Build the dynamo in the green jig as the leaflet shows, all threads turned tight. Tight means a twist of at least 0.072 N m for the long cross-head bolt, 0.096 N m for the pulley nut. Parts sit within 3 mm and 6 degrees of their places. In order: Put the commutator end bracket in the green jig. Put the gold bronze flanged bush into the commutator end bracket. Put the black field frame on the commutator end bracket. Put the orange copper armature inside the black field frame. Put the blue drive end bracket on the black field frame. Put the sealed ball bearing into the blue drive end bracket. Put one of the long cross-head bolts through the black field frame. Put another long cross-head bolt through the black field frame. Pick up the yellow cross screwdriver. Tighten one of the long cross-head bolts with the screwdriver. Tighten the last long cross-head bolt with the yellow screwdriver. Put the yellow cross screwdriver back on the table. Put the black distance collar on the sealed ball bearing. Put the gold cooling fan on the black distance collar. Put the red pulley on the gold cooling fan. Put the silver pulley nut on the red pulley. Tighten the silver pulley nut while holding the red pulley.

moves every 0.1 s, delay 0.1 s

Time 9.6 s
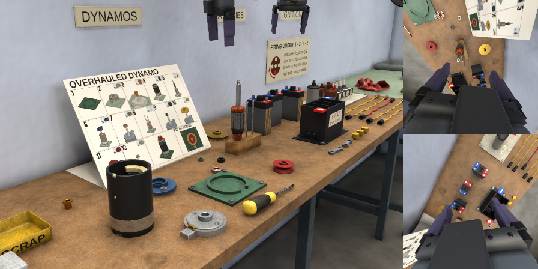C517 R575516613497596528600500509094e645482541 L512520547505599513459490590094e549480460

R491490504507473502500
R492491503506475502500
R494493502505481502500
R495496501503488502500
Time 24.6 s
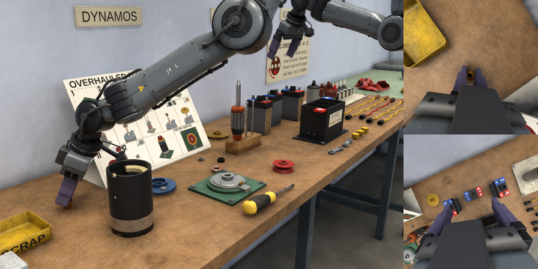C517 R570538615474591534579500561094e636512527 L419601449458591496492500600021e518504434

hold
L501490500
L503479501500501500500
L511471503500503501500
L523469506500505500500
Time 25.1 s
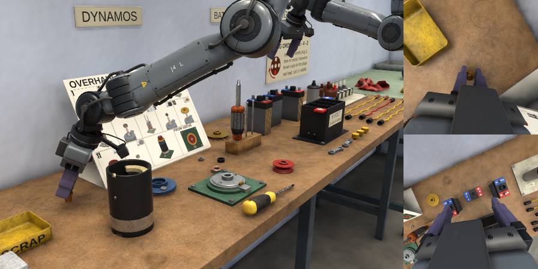C517 R570538615474591534579500561094e636512527 L421593450457590497494500600021e525507430

L536479510500507500500
L544491513500509500500e541507480
L549498514500511500500e541504480
L549500514500511500500
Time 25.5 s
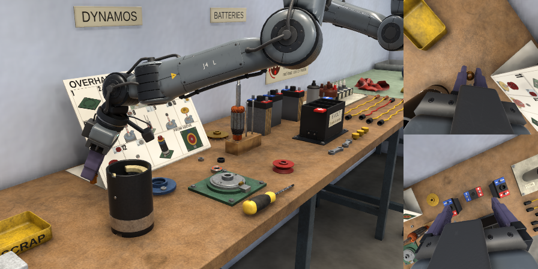C517 R570538615474591534579500561094e636512527 L439587455457590503507500600021e543510422

L549500515500510500500
L549500515500510500500
L549500514500511500500
L549500514500511500500
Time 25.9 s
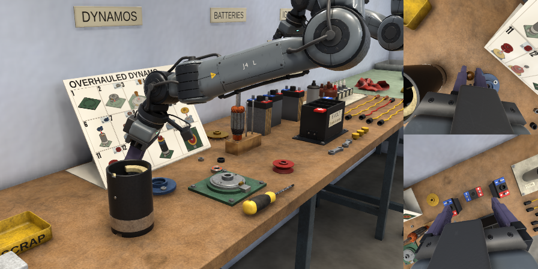C517 R570538615474591534579500561094e636512527 L461587462458590509523501597021e559509415

L548499514500511500500
L548499514500510500500
L549500514500510500500
L549500514500511500500
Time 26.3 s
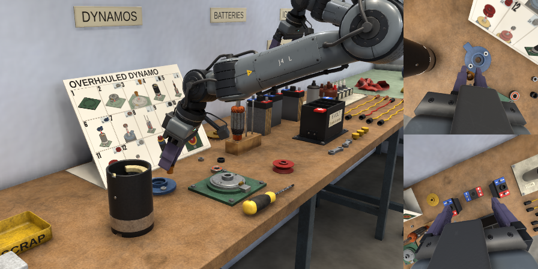C517 R570538615474591534579500561094e636512527 L482586468460590515538501593021e571505408

L548499514500511500500
L548499514500510499500
L545500513500509499500
L540501512500509500500
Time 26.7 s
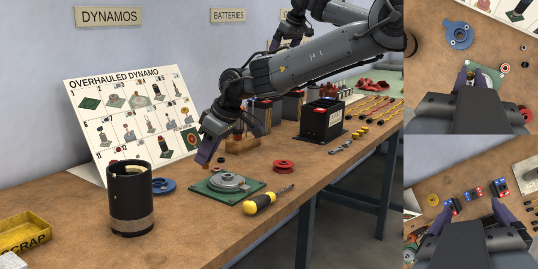C517 R570538615474591534579500561094e636512527 L503586475464591521552500586021e579500402

L529503508500507500500
L518506505500504500500
L509507503
L503506501
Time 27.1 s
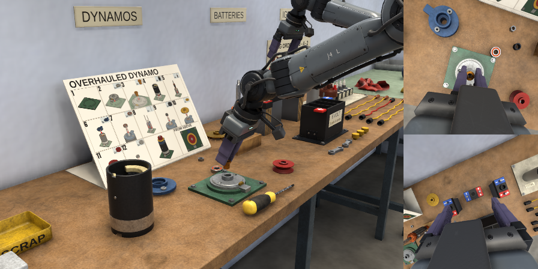C517 R570538615474591534579500561094e636512527 L512588477465591524558501582021e581498400

L500503500
hold
hold
L500505500501500499500
L500510500502500498500
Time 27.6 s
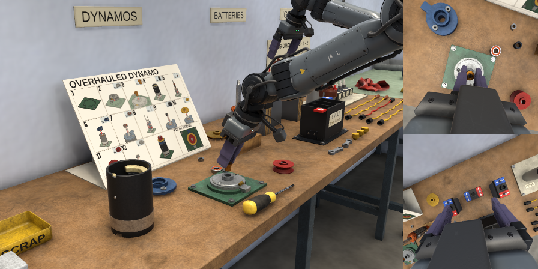C517 R570538615474591534579500561094e636512527 L512589477465591524558500582021e581499401

L500510500
L500507500
L500505500
L500505500
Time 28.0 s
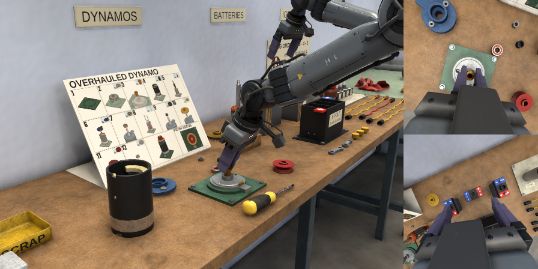C517 R570538615474591534579500561094e636512527 L512593477467591526558498582021e581499402

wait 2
L500502500500500500510
L500501500500500500508
L500500500
hold
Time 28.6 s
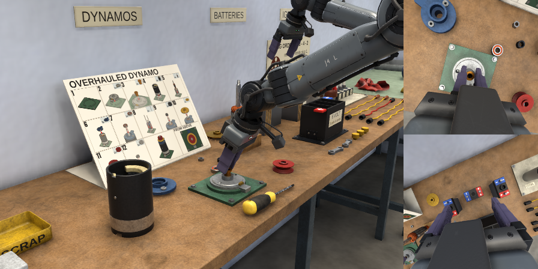C517 R570538615474591534579500561094e636512527 L512593477467591526558498582021e581500402

L501495500499500499500
L501491499498500497500
L501494499495500493500
L501499499492500490500
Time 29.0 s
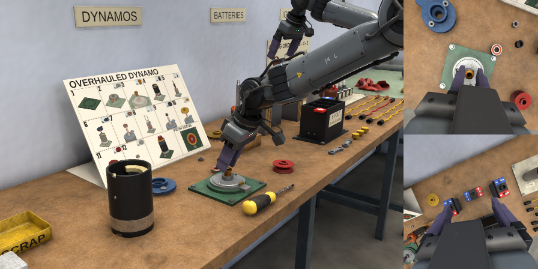C517 R570538615474591534579500561094e636512527 L513591477470592523558498582029e580500402

L501501500490501488500
L502502498489501487500
L502501497490500488500
L502500498492500489500
